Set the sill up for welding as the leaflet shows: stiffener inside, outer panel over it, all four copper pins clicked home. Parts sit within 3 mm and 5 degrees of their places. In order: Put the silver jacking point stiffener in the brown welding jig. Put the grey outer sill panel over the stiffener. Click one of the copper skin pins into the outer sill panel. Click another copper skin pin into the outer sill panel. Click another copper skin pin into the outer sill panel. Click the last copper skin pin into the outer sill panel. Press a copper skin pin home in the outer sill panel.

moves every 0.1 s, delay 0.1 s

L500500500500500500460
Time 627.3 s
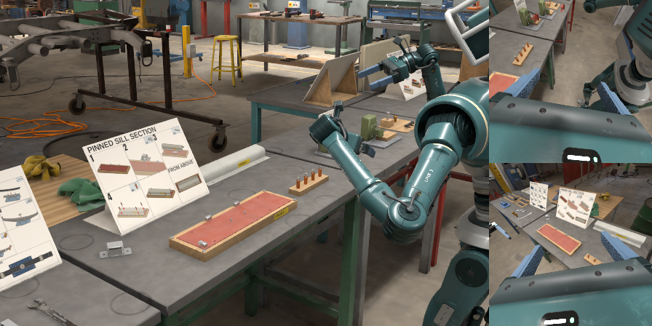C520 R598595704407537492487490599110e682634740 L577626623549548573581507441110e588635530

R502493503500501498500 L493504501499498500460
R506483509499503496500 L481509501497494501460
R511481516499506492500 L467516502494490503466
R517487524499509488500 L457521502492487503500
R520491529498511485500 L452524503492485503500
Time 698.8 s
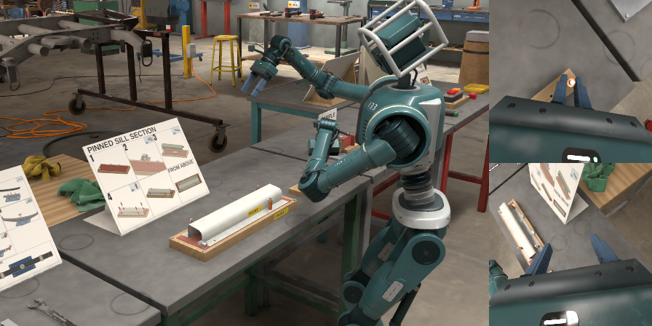C520 R502617754444579473457500590074e583620800 L573680753500584555600500501015e554665657

L482472474500495500500e490496486
L473485461500493500500e487502470
L468494455500492500500e488505460
L467499453500491500500
L467500453499491500500
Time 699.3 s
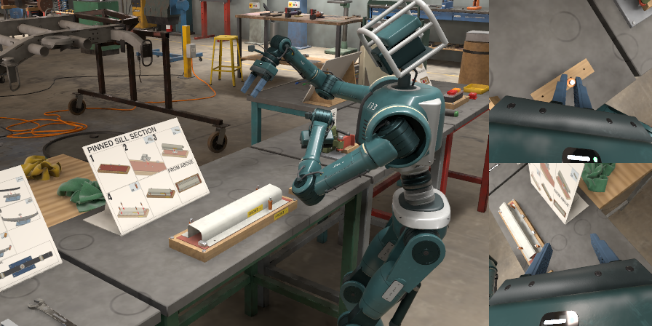C520 R502617754444579473457500590074e583620800 L560672734493583555599500513015e548665642

L467501453499491500500
L467500453500491500500
L467500452500491500500
L467500453500492500500e505500454
L467500453499492500500e507499455
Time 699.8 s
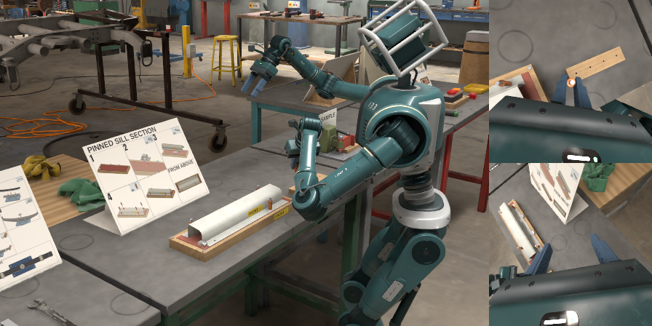C520 R502617754444579473457500590074e583620801 L542672709484584553596500529015e548666616

L467500453499491500500
L467500452500491500500
L467500452500491500500
L467499452500491500500
L466499452500491500500
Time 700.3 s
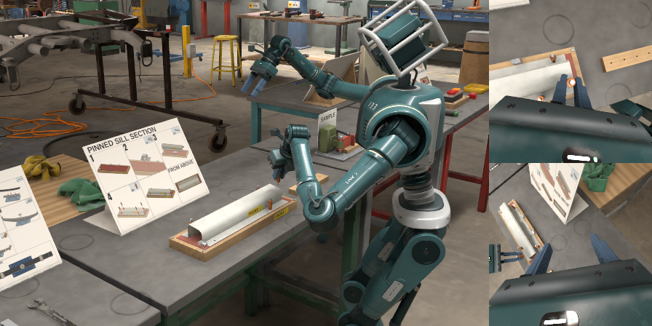C520 R502617754444579473457500590074e583620801 L525672684476584549590500544015e554662593

L467500453500491500500
L467500453500491500500
L467499452500491500500
L467499452500491500500e515489476
L467500452499491500500e514490479
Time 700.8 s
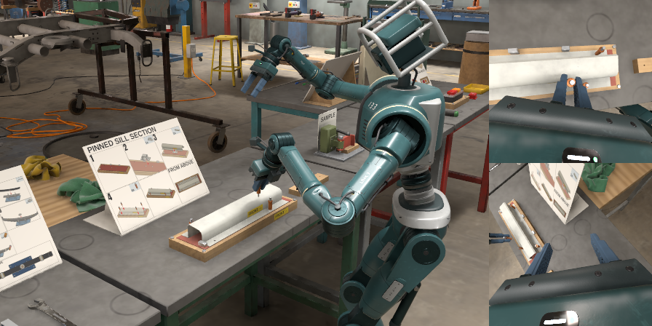C520 R502617754444579473457500590074e583620801 L508672659469584545582499558015e562656577

L467500452499491501500e512489482
L467499452500491501500
L467499452500491500500
L467499452500491500500
L467500452500491500500
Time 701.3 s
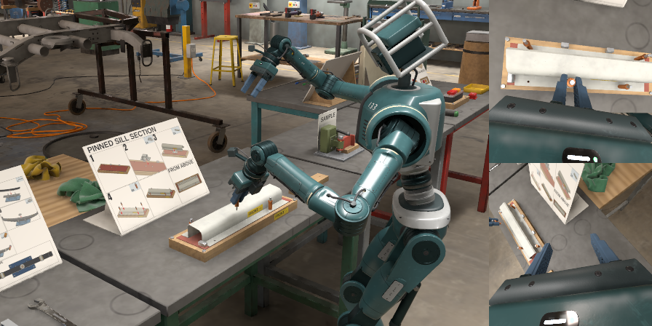C520 R502617754444579473457500590074e583620800 L490672634463584539572499570015e567650569

L470506456500492501500
L475515464499493501500
L481524476499495500500
L489529488
L495524496500499500500
